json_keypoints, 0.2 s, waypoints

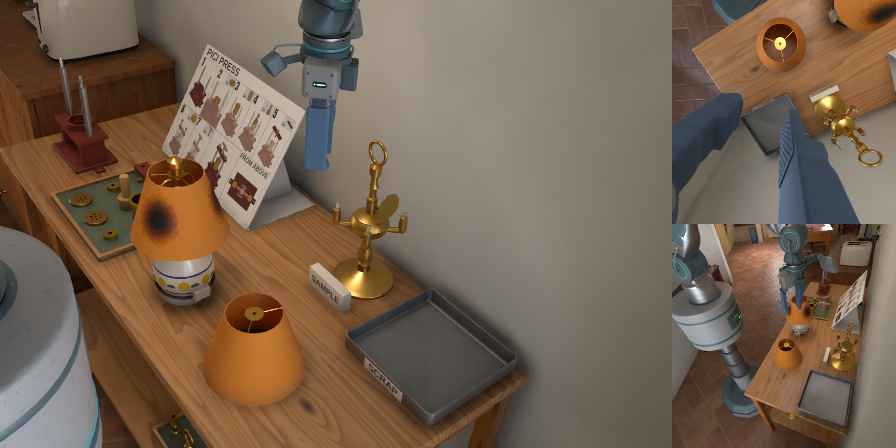R 545 -126 443, 0 0 -100, 84 54 0, 42. Base. Camera -142 -660 948, 65 47 -59, 62 -78 7
{"arm": {"points": [544.9, -125.0, 563.1, 518.5, -142.4, 443.3, 570.9, -108.6, 443.0]}, "base": [0.0, 0.0, 0.000]}

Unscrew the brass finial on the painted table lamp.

{"arm": {"points": [546.6, -69.5, 548.0, 516.0, -78.0, 428.1, 576.1, -61.6, 427.8]}, "base": [0.1, -0.2, 0.000]}
